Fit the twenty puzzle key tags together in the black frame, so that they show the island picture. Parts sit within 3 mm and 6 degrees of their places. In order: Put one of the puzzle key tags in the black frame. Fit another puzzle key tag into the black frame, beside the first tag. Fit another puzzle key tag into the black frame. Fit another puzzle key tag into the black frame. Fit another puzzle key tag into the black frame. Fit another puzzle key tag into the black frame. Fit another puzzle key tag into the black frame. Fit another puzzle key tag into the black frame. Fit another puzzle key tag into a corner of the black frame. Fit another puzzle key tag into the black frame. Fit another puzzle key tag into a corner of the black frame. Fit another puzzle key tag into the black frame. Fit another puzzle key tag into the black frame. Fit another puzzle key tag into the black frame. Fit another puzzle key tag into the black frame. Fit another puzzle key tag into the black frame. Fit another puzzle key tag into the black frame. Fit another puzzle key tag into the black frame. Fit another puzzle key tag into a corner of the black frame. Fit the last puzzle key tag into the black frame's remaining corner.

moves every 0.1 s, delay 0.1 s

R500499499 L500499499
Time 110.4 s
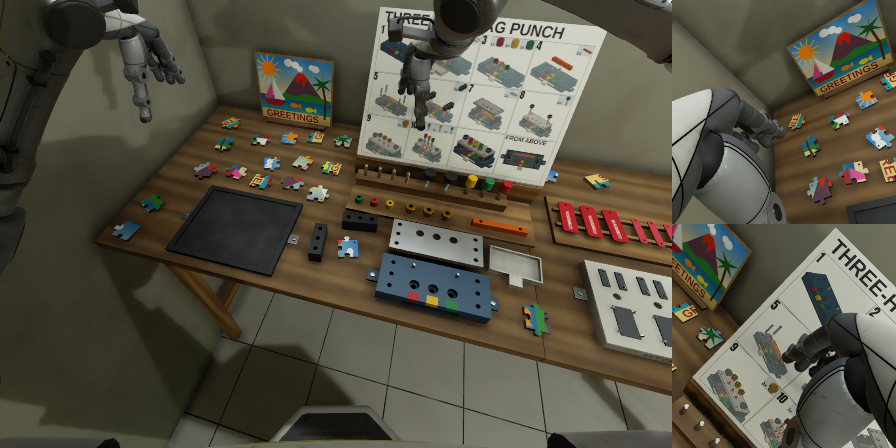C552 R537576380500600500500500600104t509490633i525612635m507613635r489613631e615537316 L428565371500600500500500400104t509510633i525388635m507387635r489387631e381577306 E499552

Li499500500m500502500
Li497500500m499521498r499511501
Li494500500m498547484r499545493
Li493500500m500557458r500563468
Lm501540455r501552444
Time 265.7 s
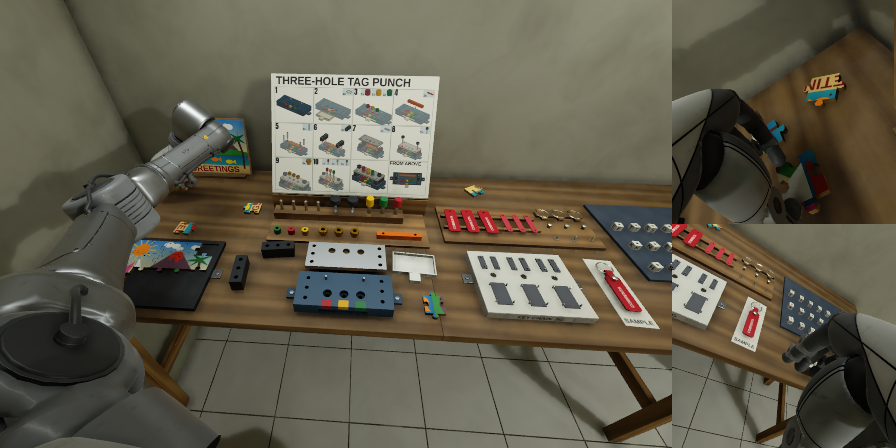C542 R645583271500600500534500594104t509490633i525612635m507613635r489613631e633515162 L387626432500600500600500507021t515476623i518426624m507452569r489455561e409579344 E528542

L500499472501531500500
L500498469501536499500
L502498468500538499500
L503498469500538499500
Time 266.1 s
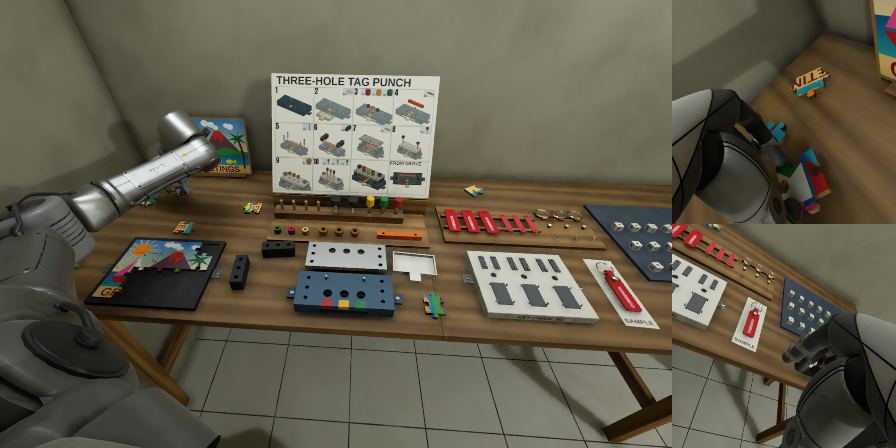C542 R645583271500600500534500594104t509490633i525612635m507613635r489613631e633515162 L387626423499600501595501467021t515476622i518426624m507451568r489454560e386578327 E528542

L503498469500538499500
L502498469500538499500e464462455
L502498468500538498500
L503498468500538498500
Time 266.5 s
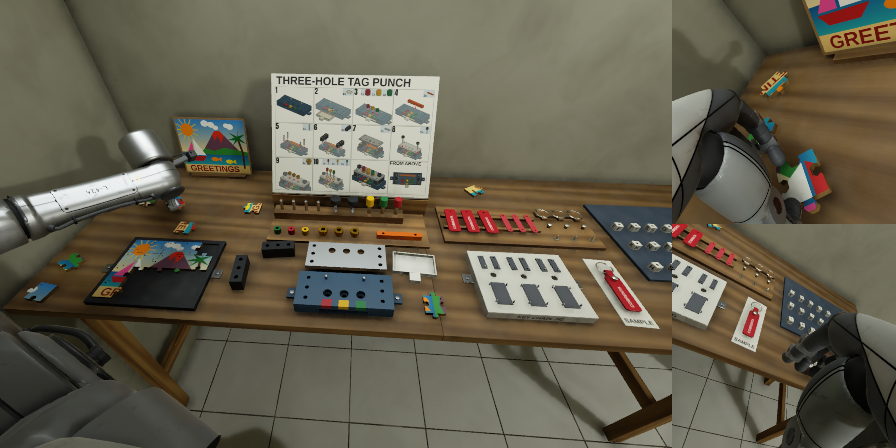C542 R645583271500600500534500594104t509490633i525612635m507613635r489613631e634515162 L388626412500600501569501428021t515476622i518426624m507451568r489454560e368566308 E528542

L503499468500538498500
L502499469500538499500
L502498469500538499500
L502498469500538498500
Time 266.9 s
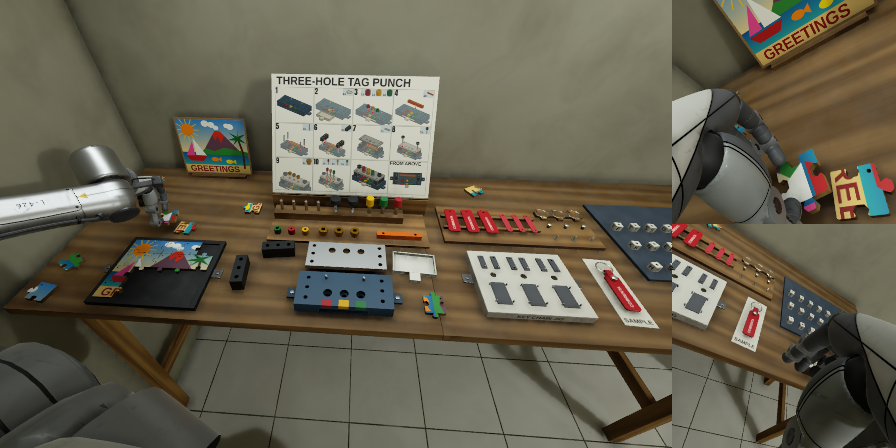C542 R645583271500600500534500594104t509490633i525612635m507613635r489613631e634515163 L389626399502600500522500402021t515476622i518426624m507451568r489454560e359554292 E528542

Re501501502 L501498470500538498500e493489478
Re501501502 L501498470500538499500e494510478
L502498470500538499500e495522482
L502499469499538499500e497521487
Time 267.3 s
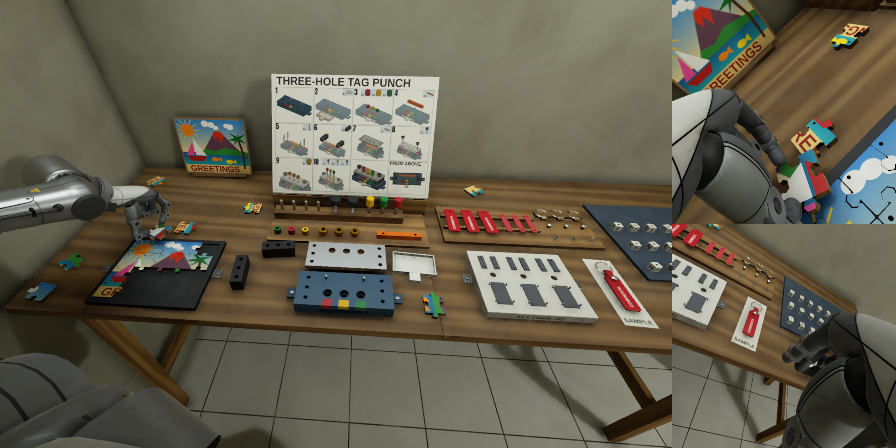C542 R645583271500600500534500594104t509490633i525612635m507613635r489613631e634515163 L389626386502600499462500408021t515476622i518426624m507451568r489454560e356551281 E528542

L503498470499538498500e499518493
L503498470499538498500
L503498471499537499500
L502500472499534499500
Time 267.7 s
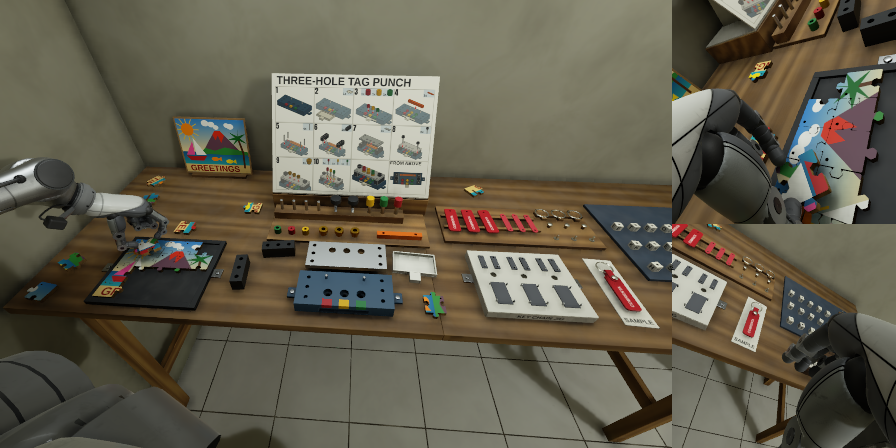C542 R645583271500600500534500594104t509490633i525612635m507613635r489613631e634515163 L391625373502600498420501441021t515476622i518426624m507451568r489454560e355559277 E528542

L502501474498531499500
L501502477498529499500e503502511
L501504481499525500500e502498509
L501505485499519500500
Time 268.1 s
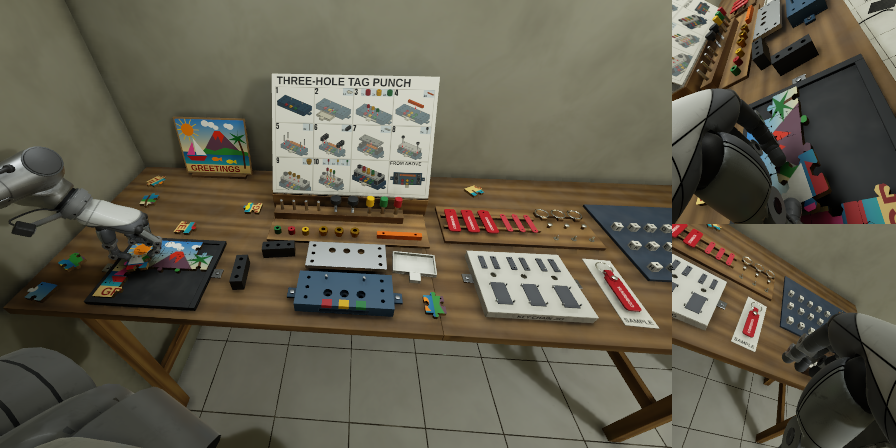C542 R645583271500600500534500594104t509490633i525612635m507613635r489613631e634515163 L391626364502600496403501477021t515476622i518426624m507451568r489454560e356563279 E528542

L501503490499511500500
hold
hold
hold
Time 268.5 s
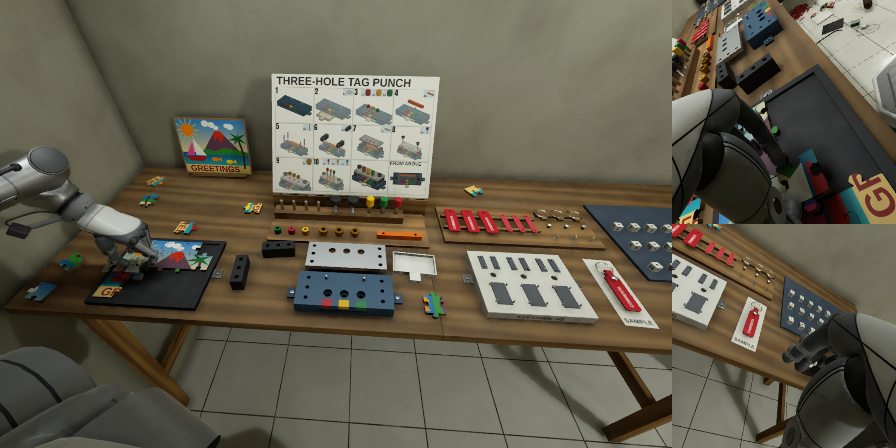C542 R645583271500600500534500594104t509490633i525612635m507613635r489613631e634515163 L392628359501600495400501500021t515476622i518426624m507451568r489454560e356563280 E528542

L500501499499500500500
L500502499
hold
L500501499
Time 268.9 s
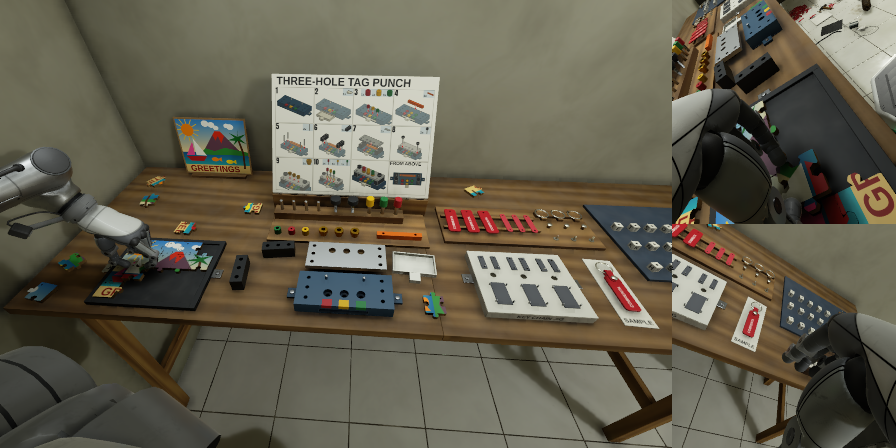C542 R645583271500600500534500594104t509490633i525612635m507613635r489613631e634515163 L392629358501600494400501500021t515476622i518426624m507451568r489454560e357563281 E528542

L500501499
L500501499
L500501499
L500501499
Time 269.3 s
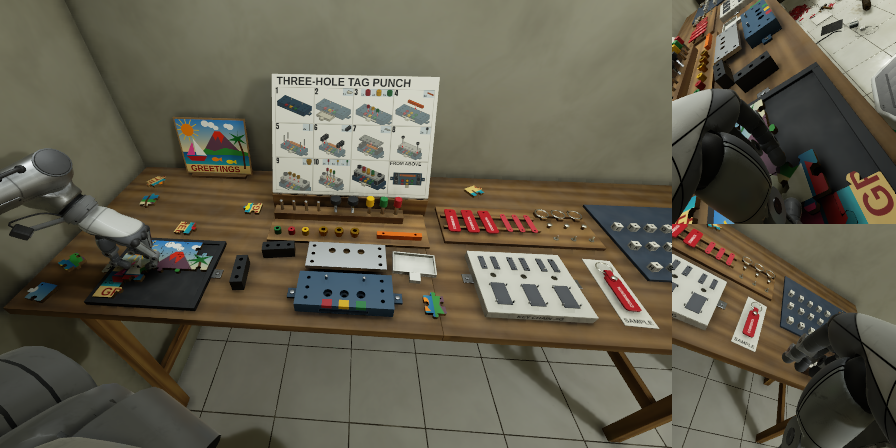C542 R645583271500600500534500594104t509490633i525612635m507613635r489613631e634515163 L392630359501600494400501500021t515476622i518426624m507451568r489454560e357564281 E528542

hold
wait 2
L500500499
L500501499t502492498i500508497
L500501499t501497499i500503499
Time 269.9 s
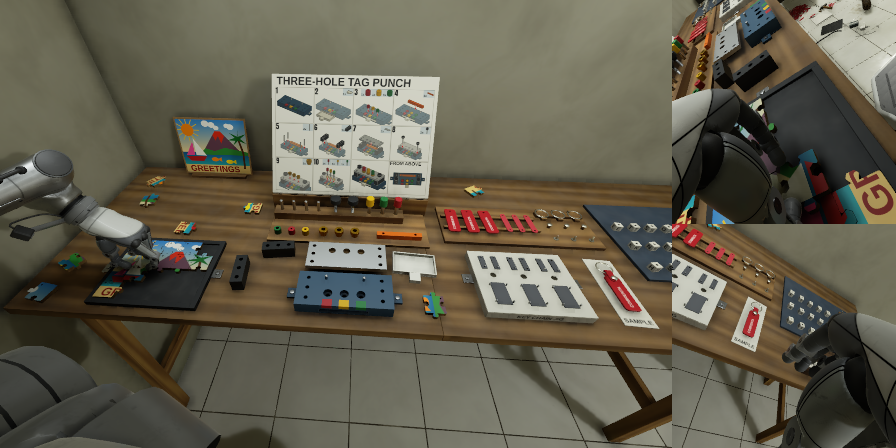C542 R645583271500600500534500594104t509490633i525612635m507613635r489613631e634515163 L392630359501600494400501500021t515476622i518426624m507451568r489454560e357564281 E528542

Lt500501500i501500500
Li501499500
Lt500501500i500498500
Lt500503500i499496500m500501502r500501502
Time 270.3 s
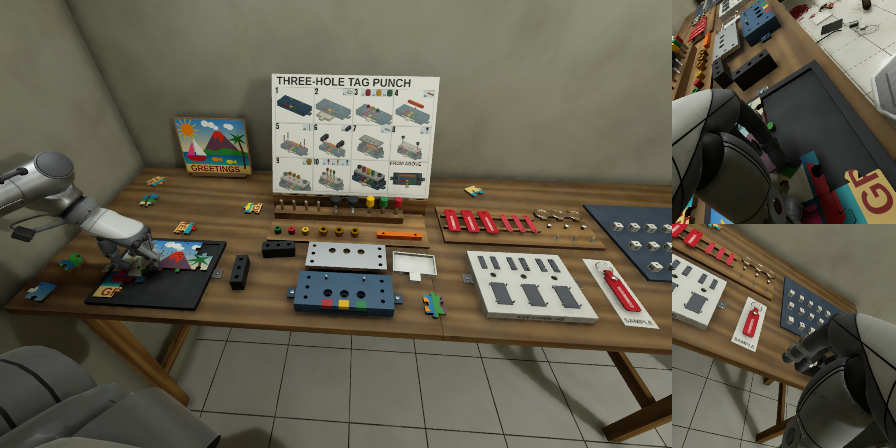C542 R645583271500600500534500594104t509490633i525612635m507613635r489613631e634515163 L392631359501600494400501500022t515476622i518426624m507451568r489454560e357564281 E528542

Li499496500m500502507r500501506
Lt500501500m500502508r500503507
Lt500499500m500501508r500502507
L500496499m500500505r500501505
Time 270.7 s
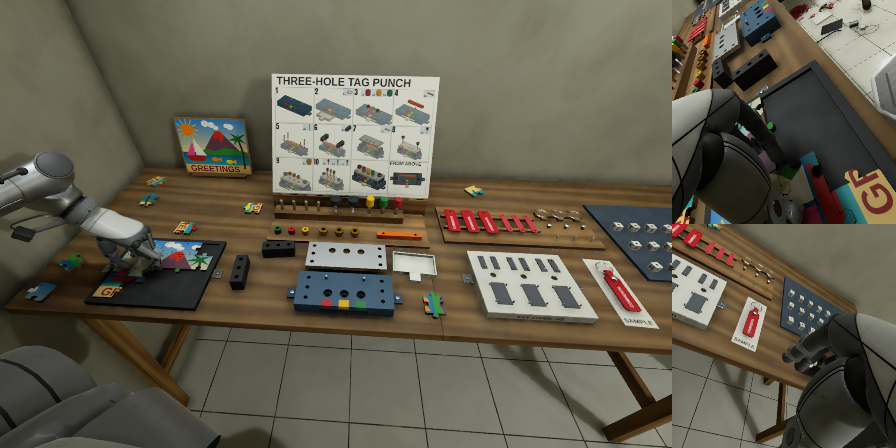C542 R645583271500600500534500594104t509490633i525612635m507613635r489613631e634515163 L392631359501600494400501500025t515479622i517422624m507453573r489455564e357564281 E528542

L500492499t500501500i499498500m500500503
L500486499t499504500i499496500
L500481499i499496500m500500501r500500501
L500482499
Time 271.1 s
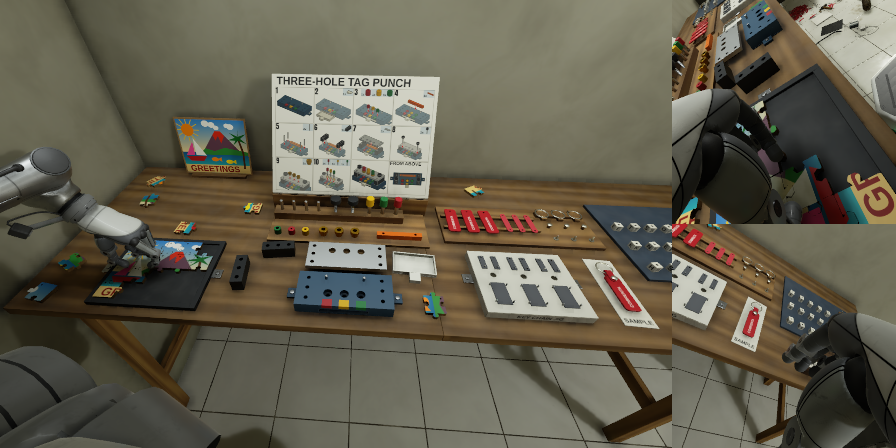C542 R645583271500600500534500594104t509490633i525612635m507613635r489613631e634515163 L392628359501600494400501500027t515479622i517419624m507453579r489457571e357563281 E528542

L500486499
L500492499
hold
hold
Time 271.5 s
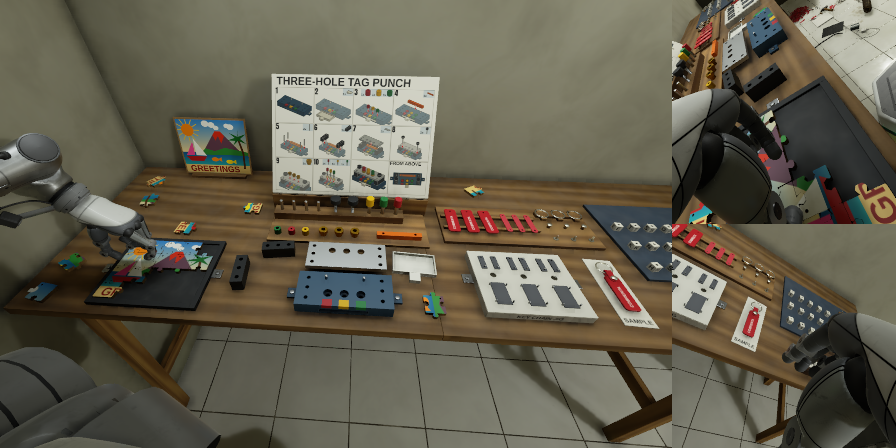C542 R645583271500600500534500594104t509490633i525612635m507613635r489613631e634515163 L391622359501600494400501500030t514482622i516417624m507453580r489457571e356562280 E528542

L502500514501501500500
L504501529e508493530
L506501542502502500500
L507501548502503501500
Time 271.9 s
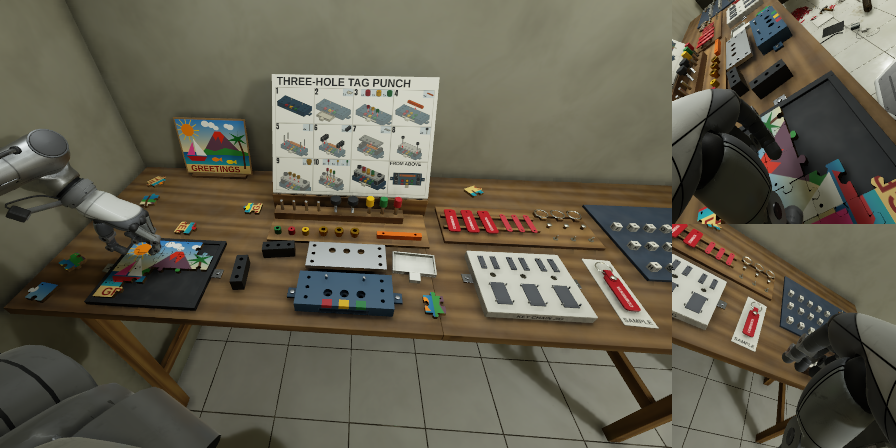C542 R645583271500600500534500594104t509490633i525612635m507613635r489613631e634515163 L392623365501600495400501501030t514482622i516417624m507453580r489457571e358561287 E528542

L507501550503503501500
L506501550503502500500
L506502548503502500500
L506501545503502500500
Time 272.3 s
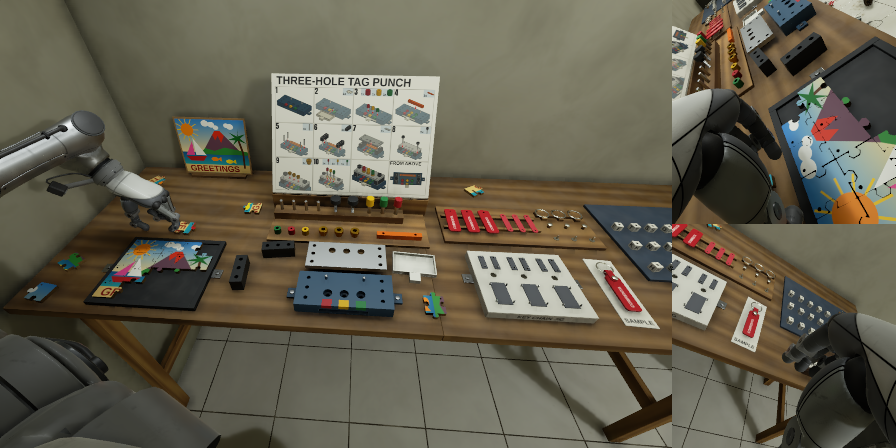C542 R645583271500600500534500594104t509490633i525612635m507613635r489613631e634515163 L395624385501600497400501505030t514482622i516417624m507453580r489457571e367563306 E528542

L506501536502502501500
L505501526502502501500
L503500513
hold
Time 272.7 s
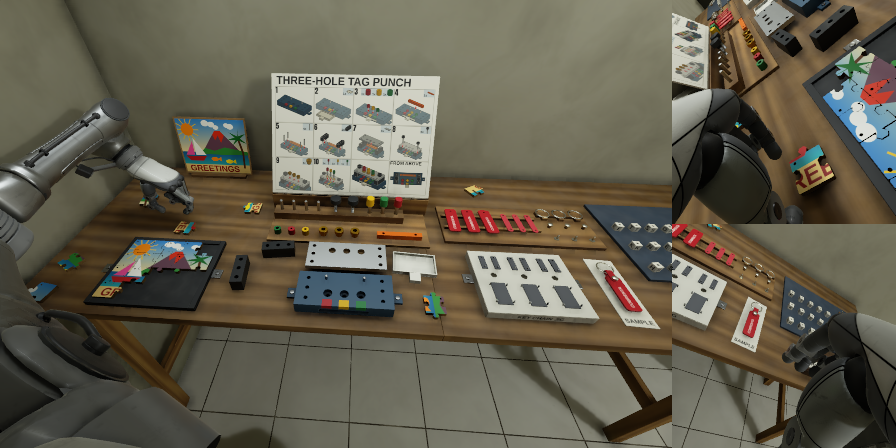C542 R645583271500600500534500594104t509490633i525612635m507613635r489613631e634515162 L397624401501600499400501508030t514482622i516417624m507453580r489457571e378570321 E528542

hold
hold
L508508493
L515516488500501500500
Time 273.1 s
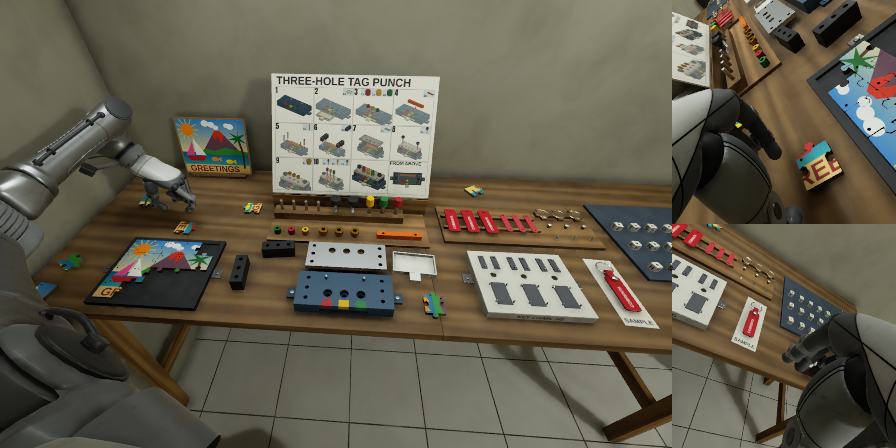C542 R645583271500600500534500594104t509490633i525612635m507613635r489613631e634515163 L397624402500600500400500508030t514482622i516417624m507453580r489457571e379570322 E528542

L513519488
L507516493
L503511496
L501506498
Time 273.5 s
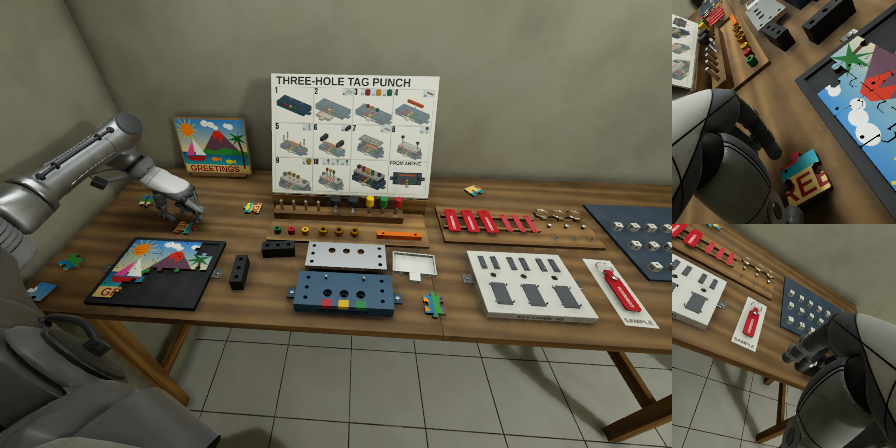C542 R645583271500600500534500594104t509490633i525612635m507613635r489613631e634515163 L402632398500600500400500509030t514482622i516417624m507453580r489457571e377574319 E528542

L500502499
hold
hold
Lt500498500i500502500
Lt501494500i501505500
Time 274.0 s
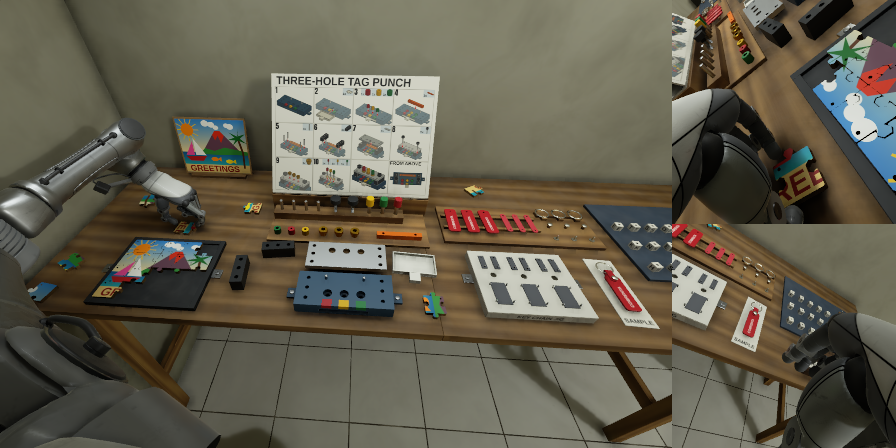C542 R645583271500600500534500594104t509490633i525612635m507613635r489613631e634515162 L402633398500600500400500509030t514482622i516417624m507453580r489457571e377575319 E528542

Lt501495500
Li501504500
Li500505500
Lt500497500i500506500
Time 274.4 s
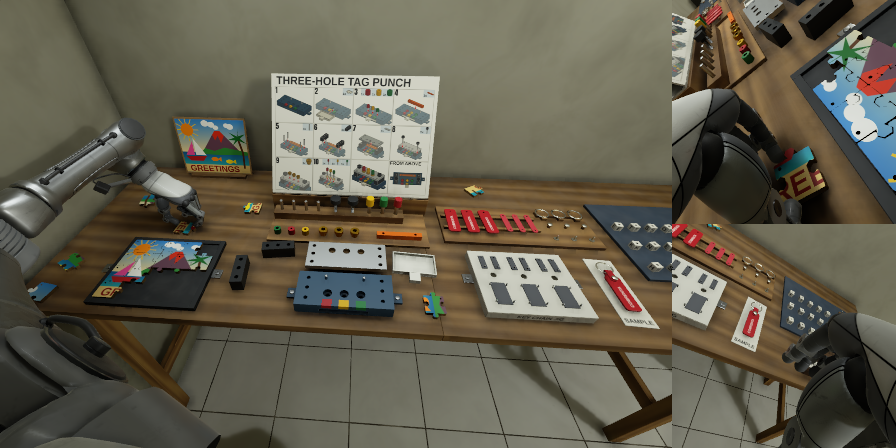C542 R645583271500600500534500594104t509490633i525612635m507613635r489613631e634515162 L402633398500600500400500509023t515477622i517423624m507453580r489457571e377575319 E528542

Lt501496500i500503500
Lt500498499i500503498
L500499499t500496499i501505498m500500498r500500498
L500497499t500496499m500500497r500500497
